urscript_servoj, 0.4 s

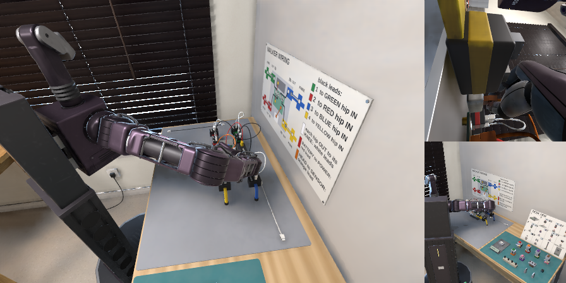R joints 57 84 -94 84 4 77 5, 382 -306 99, 60 65 -47, -44 75 49, 0, tips 9 32 104, 14 48 106, 5 37 53, -8 36 47, -18 35 43. Torso joints 572. Base. Camera -155 -695 646, 64 49 -60, 56 -83 -8
servoj([0.9921, 1.4580, -1.6479, 1.4625, 0.0733, 1.3471, 0.0859])
rq_move(255)
set_thumb([0.009, 0.032, 0.104])
set_index([0.014, 0.048, 0.106])
set_middle([0.005, 0.037, 0.053])
set_ring([-0.008, 0.036, 0.047])
set_little([-0.018, 0.035, 0.043])
set_torso([0.572])
set_base([0.000, 0.000, 0.0000])

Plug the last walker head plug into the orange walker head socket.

servoj([0.9913, 1.4563, -1.6496, 1.4602, 0.0721, 1.3482, 0.0876])
rq_move(228)
set_thumb([0.011, 0.025, 0.104])
set_index([0.013, 0.055, 0.105])
set_middle([0.005, 0.037, 0.057])
set_ring([-0.008, 0.034, 0.052])
set_little([-0.018, 0.034, 0.046])
set_base([0.000, 0.000, 0.0001])
